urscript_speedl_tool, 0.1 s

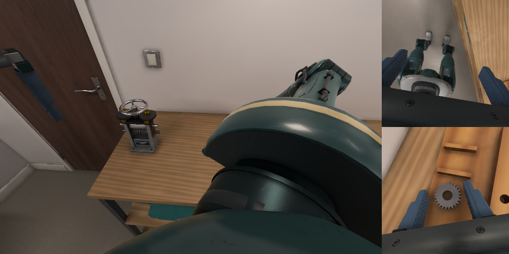R 484 527 618, 58 75 31, 47 1 -88, 54. L -242 127 130, 0 100 0, 58 0 81, 110. Base. Head -54 41. Camera 572, 0 66 75, 100 0 0

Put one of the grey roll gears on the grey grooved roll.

speedl(in_tool([-0.042, 0.004, 0.041, 0.00, 0.00, 0.00]), a=5) # right
rq_move(131) # right
speedl(in_tool([0.000, 0.000, 0.000, 0.00, 0.00, 0.00]), a=5) # left
rq_move(0) # left
set_base([0.000, 0.000, 0.00])
set_head([0.00, 0.00])
